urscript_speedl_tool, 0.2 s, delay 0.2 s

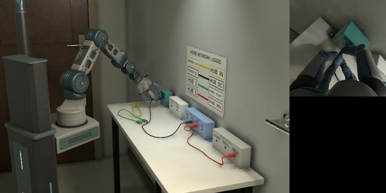R 63 620 2102, 62 77 15, 24 0 -97, 1, tips 0 -9 159, 31 0 158, 0 10 158, 8 0 142. Base. Camera 666, 0 28 96, 100 0 0

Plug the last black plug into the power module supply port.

speedl(in_tool([0.000, 0.000, 0.000, 0.00, 0.00, 0.00]), a=5)
rq_move(254)
set_thumb([0.000, 0.015, -0.027])
set_index([-0.008, 0.000, -0.004])
set_middle([0.000, -0.023, -0.017])
set_ring([-0.009, 0.000, 0.005])
set_base([0.000, 0.000, 0.00])
